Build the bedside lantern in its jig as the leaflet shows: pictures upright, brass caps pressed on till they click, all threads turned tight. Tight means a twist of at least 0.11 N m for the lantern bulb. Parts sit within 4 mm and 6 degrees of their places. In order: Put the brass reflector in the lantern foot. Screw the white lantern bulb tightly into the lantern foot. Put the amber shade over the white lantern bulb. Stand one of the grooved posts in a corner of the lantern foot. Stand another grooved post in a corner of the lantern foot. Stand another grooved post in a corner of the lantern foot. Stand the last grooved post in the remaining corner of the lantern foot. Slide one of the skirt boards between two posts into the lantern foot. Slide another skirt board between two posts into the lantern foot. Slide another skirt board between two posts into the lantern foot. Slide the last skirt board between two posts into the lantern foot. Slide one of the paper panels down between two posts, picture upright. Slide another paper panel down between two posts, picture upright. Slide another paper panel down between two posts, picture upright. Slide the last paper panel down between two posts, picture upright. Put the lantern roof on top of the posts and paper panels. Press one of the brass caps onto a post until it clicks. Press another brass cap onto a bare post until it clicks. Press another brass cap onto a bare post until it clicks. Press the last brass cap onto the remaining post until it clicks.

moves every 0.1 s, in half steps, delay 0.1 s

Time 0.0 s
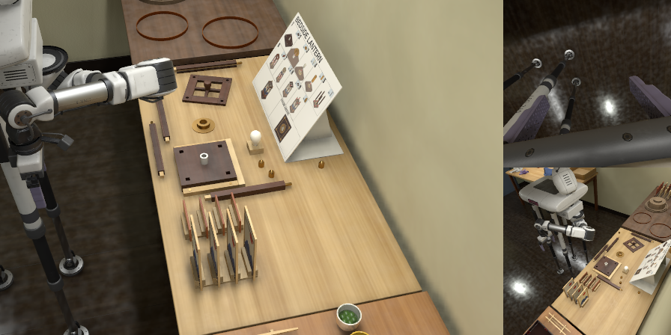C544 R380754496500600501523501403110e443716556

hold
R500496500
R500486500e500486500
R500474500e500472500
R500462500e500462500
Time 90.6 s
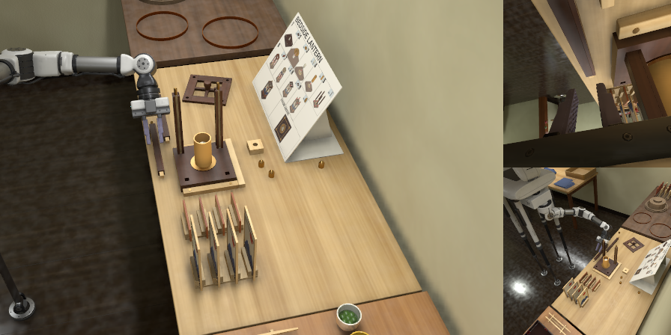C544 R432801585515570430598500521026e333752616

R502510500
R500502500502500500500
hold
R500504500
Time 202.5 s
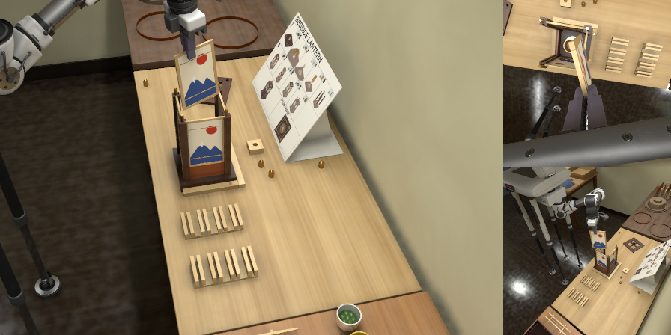C544 R463701564506600504552500414004e400678620

R478508616502538500500e422506566
R478516610502536500500e430518558
R480522596502532498500e432512548
R488532562502520500500e450506532
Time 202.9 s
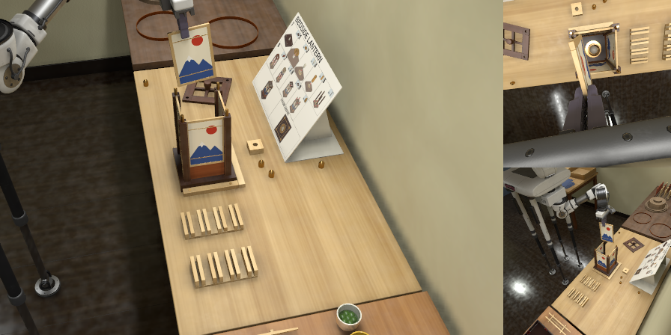C544 R458705587508600502527500404004e384681633

R494538526502508500500e476512518
R500526506
hold
R500500500
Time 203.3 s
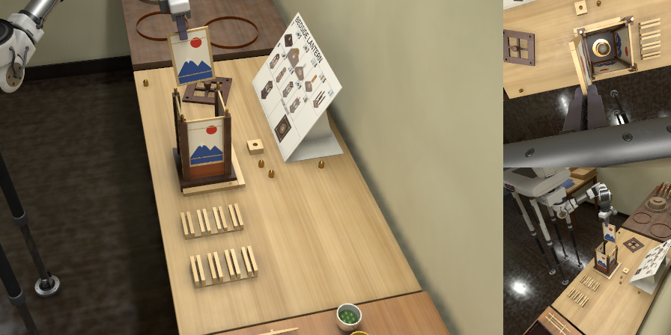C544 R457710591508600502523501403004e381682635

hold
hold
hold
R502500500498502500500
R504504500498502502500
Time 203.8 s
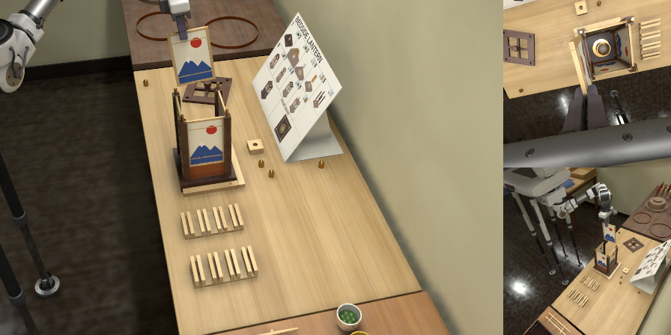C544 R458710591508600502523500403004e381683635

R506508500
R506510500500500502500
R502512500
R500512500
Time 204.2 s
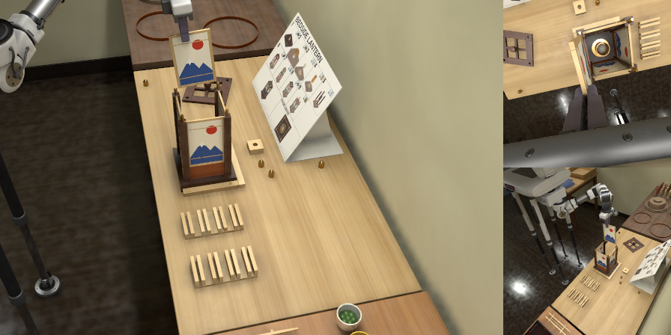C544 R459712591506600501523500403004e383684635

R500512500
R500510500
R502510500
R502510500
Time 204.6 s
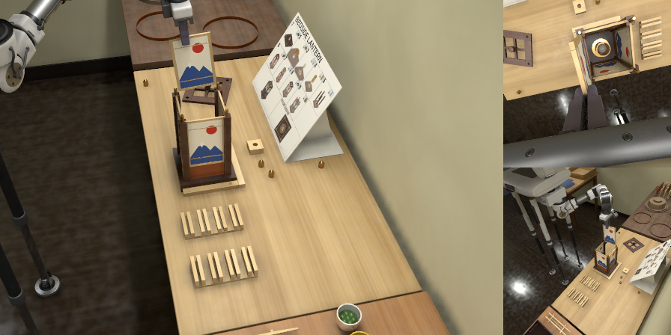C544 R459714591506600501523500403004e383685636

R500510500
R500510500
R500508500
R500508500
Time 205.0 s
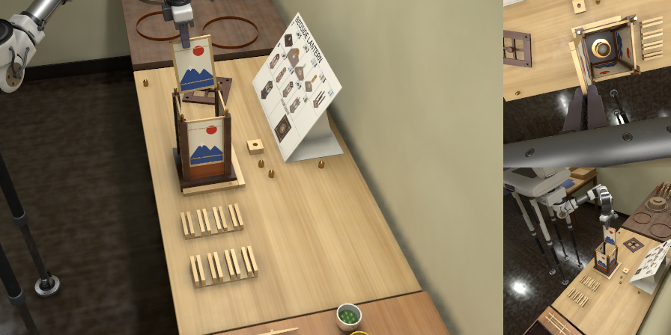C544 R459716591506600501523500403004e383686636

R500508500
R498506500
R496504500
R496504500
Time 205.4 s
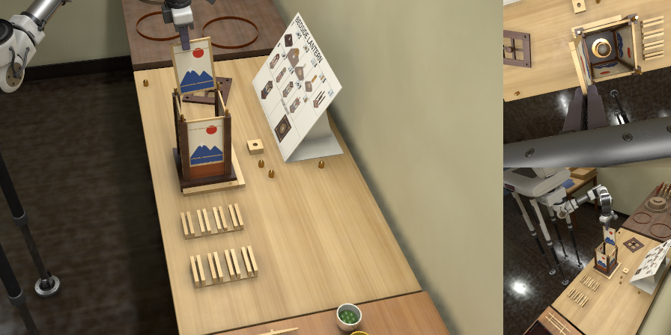C544 R458718590506600502523500403004e382686637

R498506500
R500508500
R500508498
R502506500498500502500
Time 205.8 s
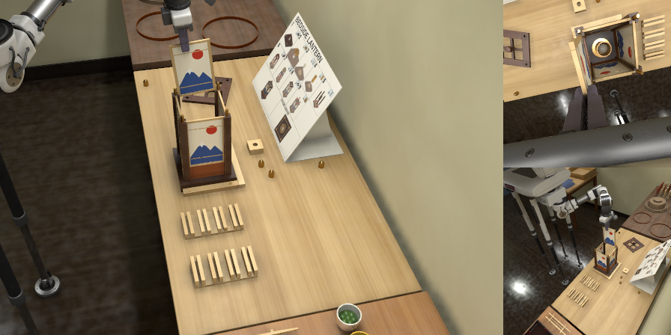C544 R458719590506600501523500403004e382687637

R506506502498500504500
R508506502498500506500
R508504500
hold
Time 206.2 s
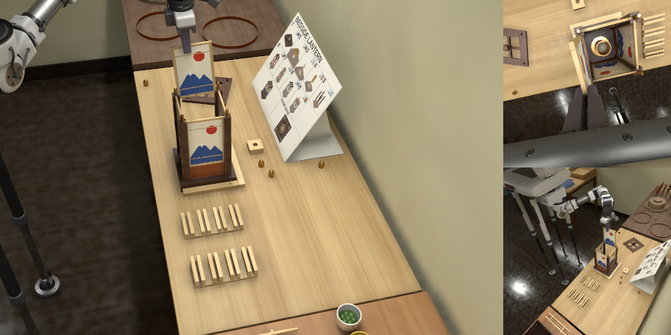C544 R459721591503600500523499403004e384688636

hold
hold
R506520502500500506508
R512542502498500510500e510500494
R510564502e502498498
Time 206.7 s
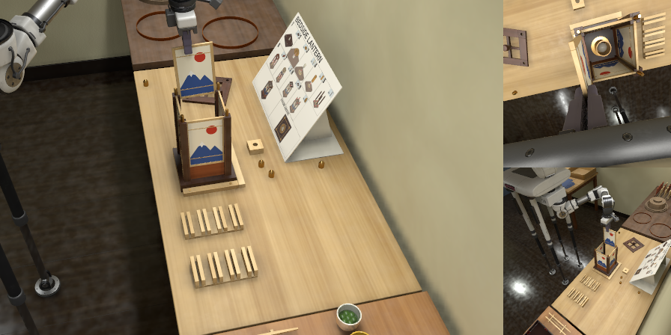C544 R460724591500600500523500403004e385688636

R504576502e494514508
R500584502
R502586500
R502586500
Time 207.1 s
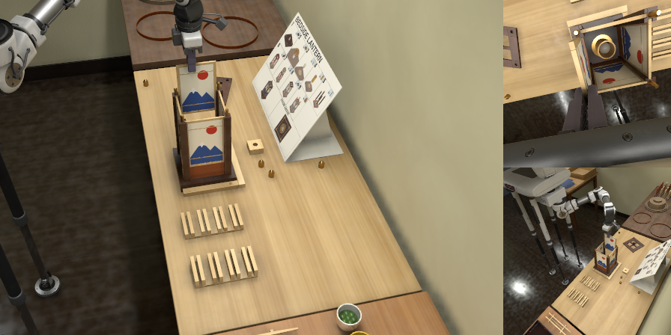C544 R461740591499600499523500403005e385694638

R500582500
R500566500
R500546500
R500530500
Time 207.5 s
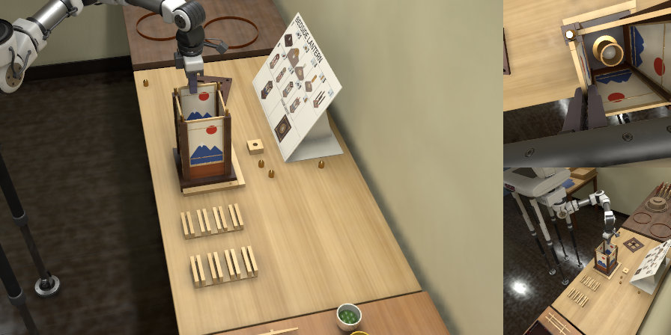C544 R461756591499600499523500403005e385701639

R500522500500500500515
hold
R500504500
hold
